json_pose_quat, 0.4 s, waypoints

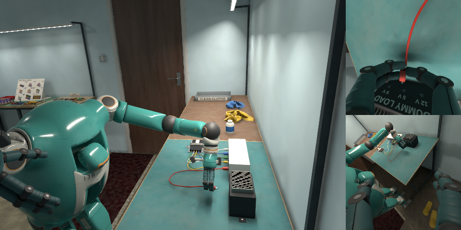R 331 -333 368, 29 73 -61, 73 -59 -35, 126, tips 0 -75 146, 12 74 147, -12 74 147. L 576 138 53, 3 -31 -95, -7 95 -32, 2, tips 0 11 128, 12 -3 130, -12 -12 130. Base. Camera 765 -618 631, -38 87 -31, 93 37 -7
{"right": {"position": [0.331, -0.333, 0.368], "rotation": [0.322, -0.839, -0.322, -0.299], "gripper": 0.126, "thumb": [0.000, -0.075, 0.146], "index": [0.012, 0.074, 0.147], "middle": [-0.012, 0.074, 0.147]}, "left": {"position": [0.576, 0.138, 0.053], "rotation": [0.010, -0.039, 0.986, -0.159], "gripper": 0.002, "thumb": [0.000, 0.011, 0.128], "index": [0.012, -0.003, 0.130], "middle": [-0.012, -0.012, 0.130]}, "base": [0.000, 0.000, 0.000]}

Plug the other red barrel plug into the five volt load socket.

{"right": {"position": [0.331, -0.333, 0.369], "rotation": [0.322, -0.839, -0.322, -0.298]}, "left": {"position": [0.591, 0.136, 0.033], "rotation": [0.013, -0.091, 0.981, -0.170], "gripper": 0.000, "thumb": [0.000, -0.004, 0.118], "index": [0.012, 0.010, 0.121], "middle": [-0.012, 0.004, 0.122]}}
